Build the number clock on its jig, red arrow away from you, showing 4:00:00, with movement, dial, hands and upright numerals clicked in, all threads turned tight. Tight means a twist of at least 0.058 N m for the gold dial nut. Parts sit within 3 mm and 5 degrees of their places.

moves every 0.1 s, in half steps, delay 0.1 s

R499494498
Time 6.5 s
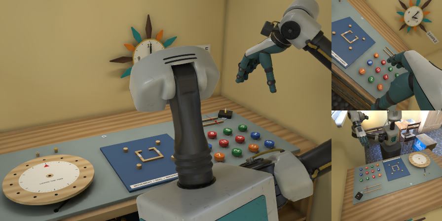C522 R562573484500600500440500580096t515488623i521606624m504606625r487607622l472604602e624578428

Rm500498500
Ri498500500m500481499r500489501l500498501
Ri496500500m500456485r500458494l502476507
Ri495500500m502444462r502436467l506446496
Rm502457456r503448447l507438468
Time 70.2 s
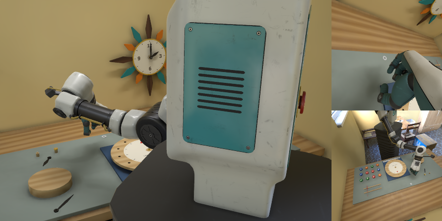C522 R437627522500600500513500599014t518526607i517568608m506543574r490540566l478539560e496588446

R521508604501446502500
R519526586501454502500
R516544567501464502500
R509556536500480500500
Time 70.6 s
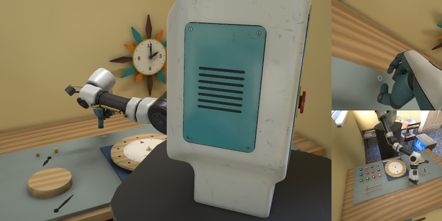C522 R441632542501600500479500598014t518526607i517568608m506543574r490540566l478539560e503584459

R503554513502490501500
R500538500
hold
hold
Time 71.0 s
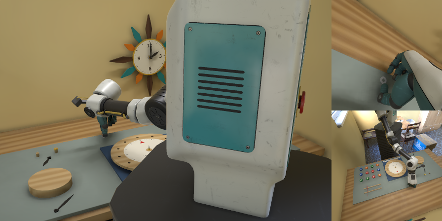C522 R442641546500600500472500596014t518526607i517568608m506543574r490540566l478539560e501581461

hold
hold
hold
R501494496
hold
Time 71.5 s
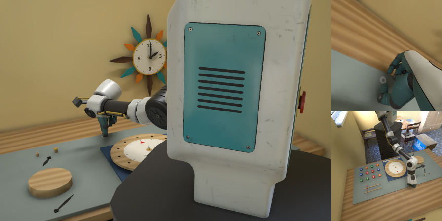C522 R442641546500600500472500596014t518526607i517568608m506543574r490540566l478539560e501581461

hold
hold
R503504497
R503514497498500501500
R503518497
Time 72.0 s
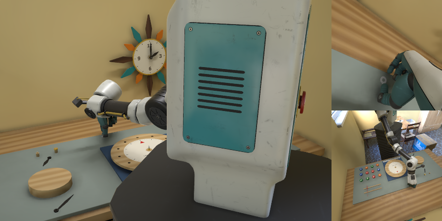C522 R442642546500600500472500596014t518526607i517568608m506543574r490540566l478539560e501581461

R501514498
R501506496
hold
hold
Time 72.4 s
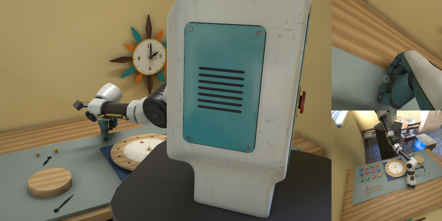C522 R442645546500600499472500596014t518526607i517567608m506543574r490540566l478539560e500580461

hold
Rt500505499i501495500
hold
hold
Rt500502500i500495500
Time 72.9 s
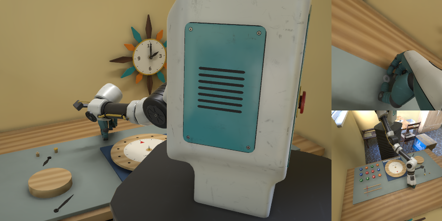C522 R442645546500600499472500596009t518530606i518564608m506543574r490540566l478539560e500580461

R503498497i500495500
Rt500497500
R503498497t500496500i501495500
Ri501495500
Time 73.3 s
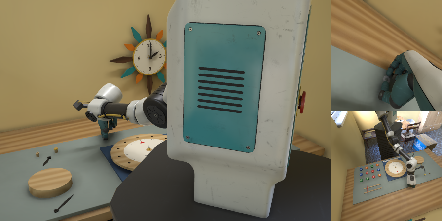C522 R442645546499600499472500596007t518530606i518560608m506543574r490540566l478539560e500580461

hold
Ri500495500
Ri500495500
Ri500495500
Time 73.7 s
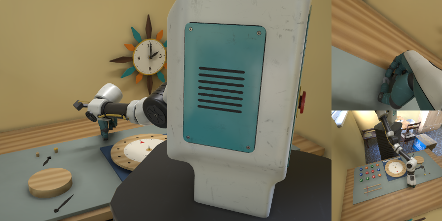C522 R442645546499600499472500596007t517528606i519556608m506543574r490540566l478539560e500580461

Rt500501500i500499500
Rt500504499i500498498m500500499r500501499l501500499
R504496495t500505498i501497497m500500497r500500497l501500497
R503490497t500505498i501496498
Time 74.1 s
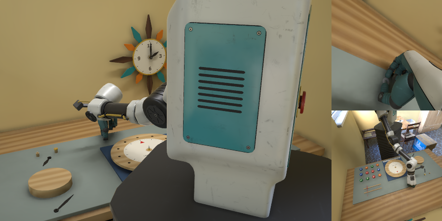C522 R442645546500600499472501596005t517529607i519555607m506543573r490540566l479539559e500580461

R503468497t500504499i500497499m500500497r500500497
R505436495502502501500t500504499i500497499m500500497r500500497l500500498
R519422483t501504499i501496499m500500497r500500497l500500498
R536426467500504500500t500504501i500500502m500500505r500500504l500500503
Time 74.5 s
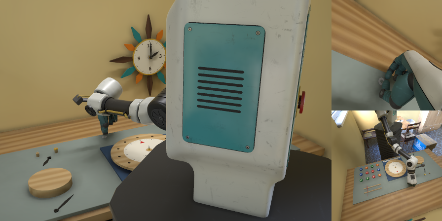C522 R443638545499600500473500596000t518534605i520550605m506543569r490540562l479539556e503582461

R554444449498506499500t500503502
R543466458t499504502
Rt500504501
Rt500505500
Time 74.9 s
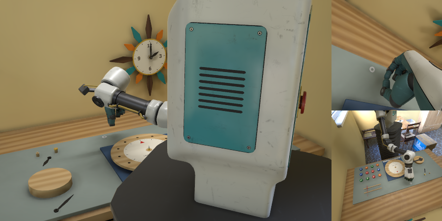C522 R451629538499600500476500597000t517538607i520551608m506543574r490540566l479539559e517589460

Rt500501499i500498499
R496498501t500501498m500500499r500500499
R479502515500498500500t500497499i499502499
R463510529502496501500t500492501i498511500m500501500r499500500
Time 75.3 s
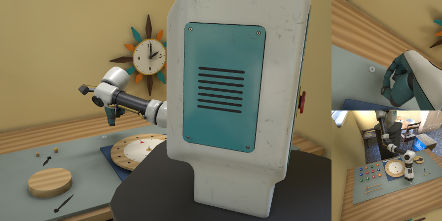C522 R450629538500600499476501597000t517539606i519551608m506543574r490540566l479539559e517589461

R457528534502494501500t500488500i498516500
R466544526r500500501
R480552513
R493546504
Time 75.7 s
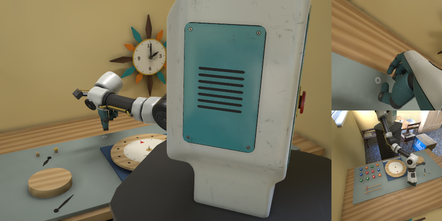C522 R443636544500600499473501596012t517528606i517566608m506544574r490540566l479539560e506583461

R501528498
hold
hold
hold
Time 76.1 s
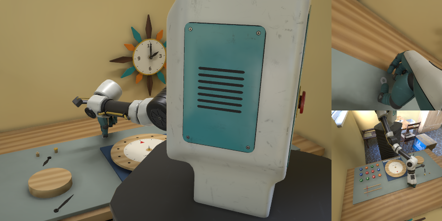C522 R442641545500600500473500596014t517527606i517567608m506544574r490540566l479539560e502582461

R503504497501498498500
R504512495
R504516495
R503514497
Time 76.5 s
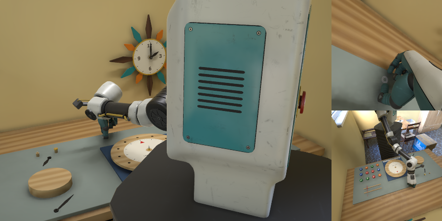C522 R442643545500600500472500596014t517527606i517567608m506544574r490540566l479539560e502582461

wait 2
R501498496
Ri500501501
hold
Rt500505500i500496501
hold
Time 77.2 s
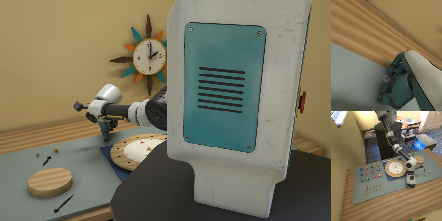C522 R443645545500600500472500596014t517527606i517567607m506544574r490540566l479539560e501582461

Ri500495500
Ri500495500
Rt500501500i500495500
Rt500497500i500495500
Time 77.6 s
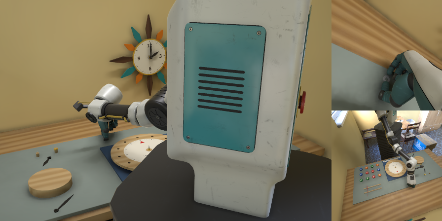C522 R442645545500600500472500596007t517532606i518563608m506544574r490540566l479539560e501581461

Rt500496500i500495500
Ri501495500
Ri500495500
Ri500495500
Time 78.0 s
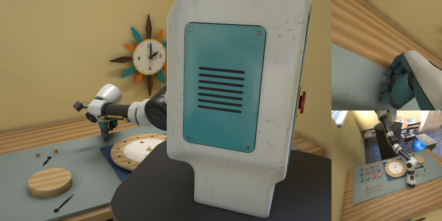C522 R442645545500600500472500596008t517529606i518559608m506544574r490540566l479539560e501581461

Ri500495500
Ri501495500
Rt500502500i500499499r500500499
Rt501505499i501497498m500500498r500501498l500500498
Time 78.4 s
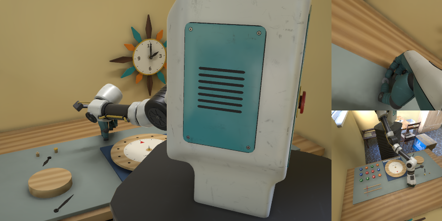C522 R442645545500600500472500596006t517528606i519554608m506544574r490540566l479539560e501581461

Rt501508498i501495497m500500497r500500497
Rm500500497r500500497l501500497
R503494497t501505499i501495498m500500497r500500497
R502486499t500504499i500496499m500500497r500500497l501501498
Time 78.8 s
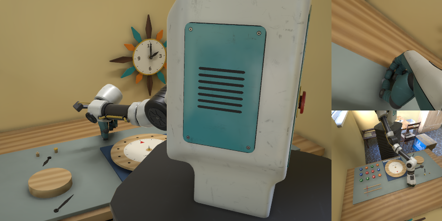C522 R442645545500600500472500596000t518535604i520550606m507544572r490540564l479539558e501582461

R503466497t500504499i500496499m500500497r500500497l500500498
R505438495t500505499m500500497r500500497l500500498
R517424484t500505499m500500497r500500497l500500498
R518446482m500500497r500501497l500501498
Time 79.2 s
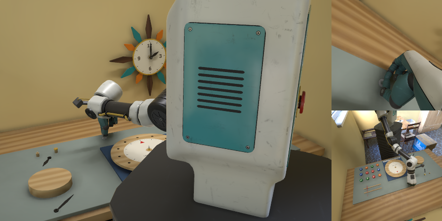C522 R443640544500600500472500596000t518537605i520548606m507544568r490540560l479540555e504583461

R512478487t501505498m500500497l500501498
Rm500500497l500501498
Rr499501498l500501498
Rt500501500i500501500m500501498
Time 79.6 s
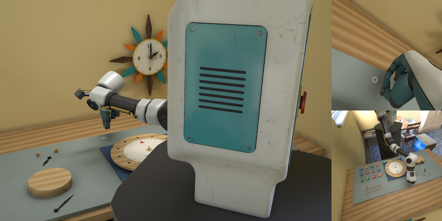C522 R445634542500600500472500596000t518538605i520548606m507544564r490541558l479541552e509585461

Rm500500501r499501500l500500501
R501502496t500498500i500503500m500500502r500500501
R497512495t500494502i499510501m500499505r500499503l500499503
R493522496t500490501i498516501m499499508r500499507l501498506
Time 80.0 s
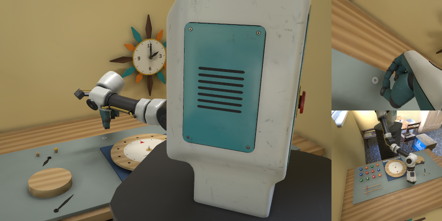C522 R445634543500600500472500596000t518537606i520550607m507544564r490542557l478541552e509585461

R490524497t500490502i498515501m499500506r500499507l500499504
R493522496m500500506
R495520495t499497500l500500502
R497510495r500500502
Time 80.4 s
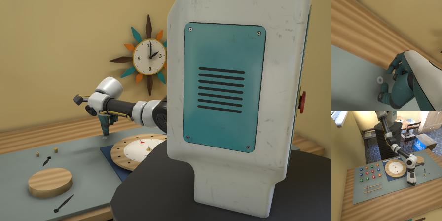C522 R443639542501600500472500596013t518527607i518567608m506544572r490540564l478540557e506585460

Rm500500501
R501496498l501500501
hold
hold
R502504499500502500500
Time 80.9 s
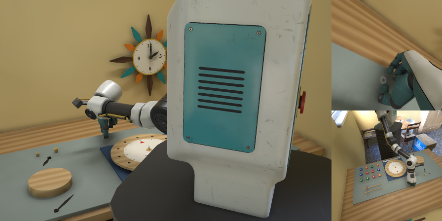C522 R443641542500600500472500596014t517526607i517567608m506543574r490540566l479540559e505584460

R502514499l500499501
R502518499501502502500
R502514499
R503508497
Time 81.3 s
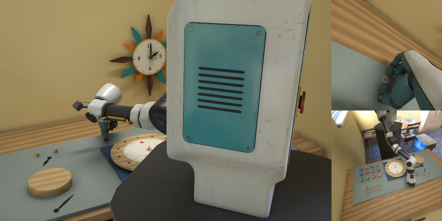C522 R443644543500600500473500596014t517526607i517567608m506543574r490540566l478539560e504584459

R501500496500500500500
hold
hold
Rt501505499i500495500
hold
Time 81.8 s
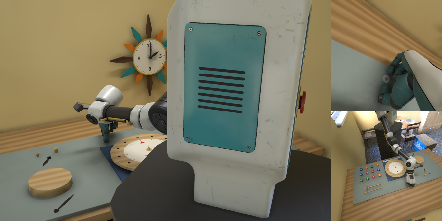C522 R443645543499600500473500596014t517526607i517567607m506543574r490540566l478539560e503584459

Rt501505500
Ri500495500
Ri501495500
Rt500497500
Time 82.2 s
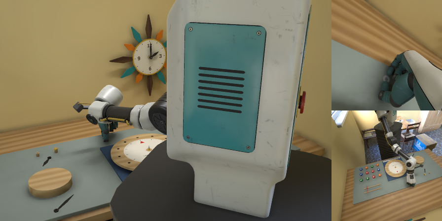C522 R443645543499600500473500596006t518531607i518562608m506543574r490540566l478539560e503584459

Rt500496500i501495501
hold
Ri500495500
Ri500494500
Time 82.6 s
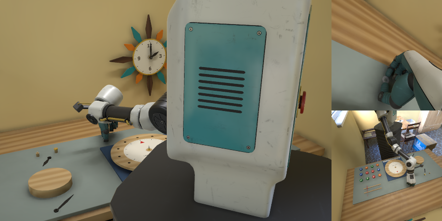C522 R443645543499600500473500596008t518528607i519558608m506543574r490540566l478539560e503584459

hold
Ri501495500
Rt500503499i501498498l500500499
Rt500506498i501496497m500500497r500500497l501501498
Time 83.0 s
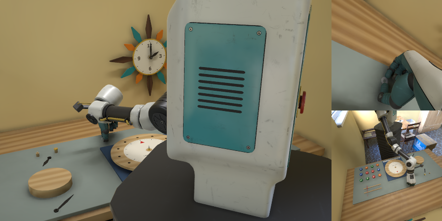C522 R443645543499600500473499596007t518527607i519555609m506543574r490540566l478539560e503584459

Rt500508497i501495496l501501497
Rm500500497r500500497
R501496498m500500497r500500497l501500497
R502492501t500504497m500500497r500500497
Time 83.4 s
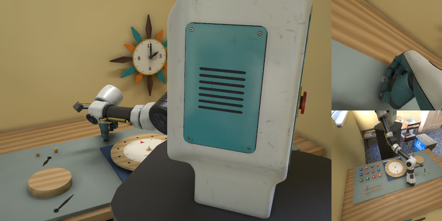C522 R443645542499600500473500596005t518531608i519557609m506544571r490540563l479540557e504584459

R502472499
R505442495m500500497r500500497l500500498
R518420482
R539418465m500500497r500501497l500500498
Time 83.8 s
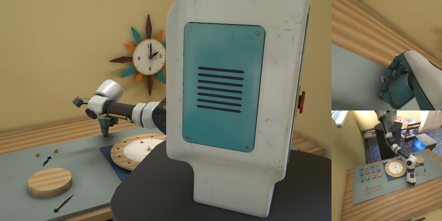C522 R443638542499600500473500596005t518531608i519557609m507544567r490540560l479540554e506585459

R561440447
R576466436m500500497r500501498l500501498
R583488428
R585496426
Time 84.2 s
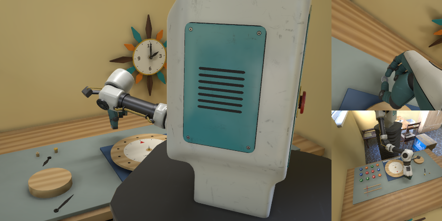C522 R455629532499600501473499596005t518531608i519557609m507544564r490541557l479540552e523591459

R585496426t500504496m500501499r500501499l500501499
R585498426
R585498426
R585500426r499502499l500501500
